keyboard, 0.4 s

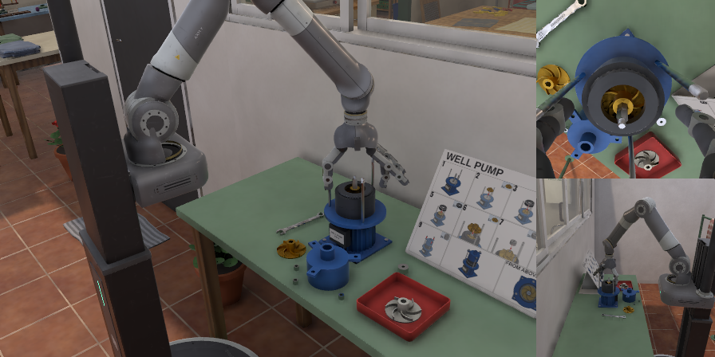R 185 692 1306, 0 100 0, 100 0 -7, 123, tips 0 -74 176, 30 124 157, 0 72 178, -30 124 157. Camera 891, -4 45 89, 100 8 0

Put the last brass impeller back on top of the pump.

> r25 s1 x22 thumb 0 12 0 middle 0 -12 0
